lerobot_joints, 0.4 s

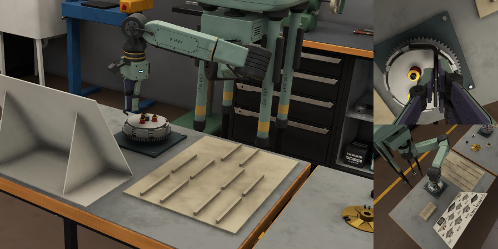R joints -46 106 71 110 68 101 -45, 647 -89 112, 0 0 -100, -40 -92 0, 5. Torso joints 603. Base. Camera 1826 771 655, -80 -45 -38, -51 86 5
{"j1.pos": -46.4, "j2.pos": 105.8, "j3.pos": 71.4, "j4.pos": 110.1, "j5.pos": 68.4, "j6.pos": 101.0, "j7.pos": -44.7, "grip.pos": 4, "t1.pos": 603.3, "forward.pos": 0.0, "left.pos": 0.0, "turn_left.pos": 0.0}

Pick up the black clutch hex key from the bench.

{"j1.pos": -53.7, "j2.pos": 105.9, "j3.pos": 74.3, "j4.pos": 109.0, "j5.pos": 69.6, "j6.pos": 99.2, "j7.pos": -29.8, "grip.pos": 0, "t1.pos": 602.4, "forward.pos": 0.0, "left.pos": 0.0, "turn_left.pos": 0.0}
